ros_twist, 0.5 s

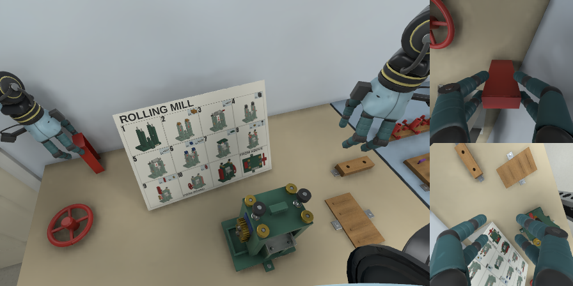R 334 -398 1130, 0 0 -100, -87 50 0, 43, tips 18 -30 131, 19 30 131, -19 30 131, -19 -30 131. L 608 276 988, 4 -17 -99, 97 25 0, 36, tips 19 26 131, 19 -26 131, -19 -35 132, -19 35 132. Base. Camera 127 -22 1480, 60 -17 -78, -28 -96 0

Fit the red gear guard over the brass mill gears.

right_twist: {linear: {x: 0.000, y: 0.000, z: 0.000}, angular: {x: 0.00, y: 0.00, z: 0.00}}
right_gripper: {position: 0.044}
right_thumb: {thumb_x: 0.000, thumb_y: 0.000, thumb_z: 0.000}
right_index: {index_x: 0.000, index_y: 0.000, index_z: 0.000}
right_middle: {middle_x: 0.000, middle_y: 0.000, middle_z: 0.000}
right_ring: {ring_x: 0.000, ring_y: 0.000, ring_z: 0.000}
left_twist: {linear: {x: -0.176, y: -0.079, z: 0.127}, angular: {x: -0.08, y: 0.03, z: -0.12}}
left_gripper: {position: 0.036}
left_thumb: {thumb_x: 0.000, thumb_y: 0.000, thumb_z: 0.000}
left_index: {index_x: 0.000, index_y: 0.000, index_z: 0.000}
left_middle: {middle_x: 0.000, middle_y: 0.011, middle_z: -0.008}
left_ring: {ring_x: 0.000, ring_y: -0.010, ring_z: -0.006}
cmd_vel: {linear: {x: 0.000, y: 0.000}, angular: {z: 0.000}}
